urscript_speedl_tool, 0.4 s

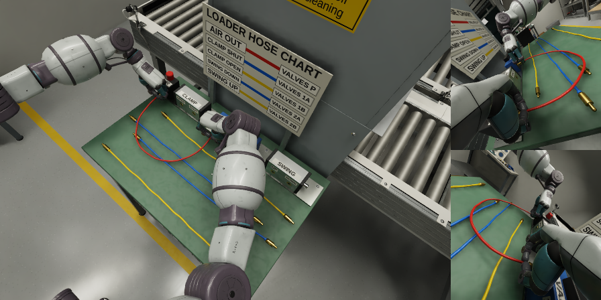R -3 851 565, 2 99 17, -70 -11 71, 0, tips 27 44 134, 33 63 136, 9 55 86. L -229 855 749, 11 99 0, -87 10 48, 0, tips 24 -50 133, 28 -64 135, 8 -56 78. Base. Camera 1746, 5 86 51, 100 -6 0

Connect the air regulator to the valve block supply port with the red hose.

speedl(in_tool([0.000, 0.000, 0.000, 0.00, 0.00, 0.00]), a=5) # right
rq_move(255) # right
set_thumb([-0.001, -0.003, 0.002]) # right
set_index([-0.001, 0.003, 0.003]) # right
set_middle([0.000, 0.000, 0.006]) # right
speedl(in_tool([0.002, 0.000, -0.001, 0.00, 0.00, 0.00]), a=5) # left
rq_move(255) # left
set_thumb([-0.004, 0.020, 0.013]) # left
set_index([-0.005, -0.019, 0.015]) # left
set_middle([0.000, 0.000, -0.003]) # left
set_base([-0.001, 0.000, 0.000])
